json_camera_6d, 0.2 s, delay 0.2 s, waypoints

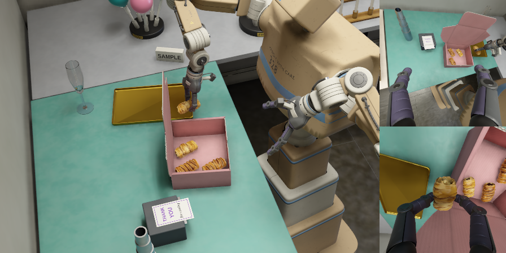R -2 -85 2101, -12 71 69, 28 70 -66, 29, tips 0 -22 146, 0 24 146. L 228 5 1574, -58 38 72, -2 -89 45, 126, tips 0 75 146, 0 -74 147. Base. Camera 1628, -7 -67 -73
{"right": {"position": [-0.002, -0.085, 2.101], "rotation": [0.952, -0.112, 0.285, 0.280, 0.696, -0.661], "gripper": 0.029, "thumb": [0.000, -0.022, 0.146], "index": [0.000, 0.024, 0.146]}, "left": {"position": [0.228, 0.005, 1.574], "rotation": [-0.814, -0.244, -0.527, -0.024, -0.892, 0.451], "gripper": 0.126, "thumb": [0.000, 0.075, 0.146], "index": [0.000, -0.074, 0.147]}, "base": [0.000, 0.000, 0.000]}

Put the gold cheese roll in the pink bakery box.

{"right": {"position": [0.020, -0.049, 2.068], "rotation": [0.915, -0.183, 0.360, 0.386, 0.659, -0.646], "gripper": 0.015, "thumb": [0.000, -0.020, 0.145], "index": [0.000, 0.022, 0.146]}, "left": {"position": [0.227, 0.004, 1.574], "rotation": [-0.813, -0.245, -0.527, -0.023, -0.892, 0.451], "gripper": 0.126, "thumb": [0.000, 0.075, 0.146], "index": [0.000, -0.074, 0.147]}, "base": [0.000, 0.000, 0.000]}
